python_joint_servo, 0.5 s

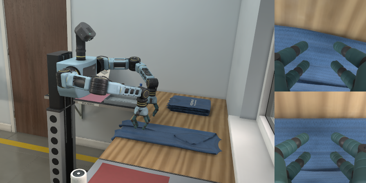R joints 95 26 -108 85 -84 75 57, 511 -101 91, -1 0 -100, -100 0 1, 34, tips 18 -25 131, 19 25 131, -19 25 131, -19 -25 131. L joints 94 29 -107 84 96 -76 -114, 519 122 94, -1 0 -100, 98 21 -1, 38, tips 18 28 131, 19 -27 131, -19 -26 131, -19 26 131. Torso joints 690. Base. Camera 875 -1558 779, -25 92 -30, 96 28 5
right.servo_j([1.654, 0.460, -1.885, 1.488, -1.467, 1.305, 0.997])
right.gripper.move(0.034)
right.move_thumb(0.018, -0.025, 0.131)
right.move_index(0.019, 0.025, 0.131)
right.move_middle(-0.019, 0.025, 0.131)
right.move_ring(-0.019, -0.025, 0.131)
left.servo_j([1.648, 0.506, -1.870, 1.474, 1.673, -1.323, -1.985])
left.gripper.move(0.038)
left.move_thumb(0.018, 0.028, 0.131)
left.move_index(0.019, -0.027, 0.131)
left.move_middle(-0.019, -0.026, 0.131)
left.move_ring(-0.019, 0.026, 0.131)
torso.move(0.690)
base.move(0.000, 0.000, 0.000)

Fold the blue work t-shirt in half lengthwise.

right.servo_j([1.606, 0.321, -1.854, 1.160, -1.433, 1.333, 0.814])
right.gripper.move(0.038)
right.move_thumb(0.018, -0.027, 0.131)
right.move_index(0.019, 0.026, 0.131)
right.move_middle(-0.019, 0.027, 0.131)
right.move_ring(-0.019, -0.027, 0.131)
left.servo_j([1.599, 0.363, -1.830, 1.195, 1.680, -1.345, -2.319])
left.move_middle(-0.019, -0.027, 0.131)
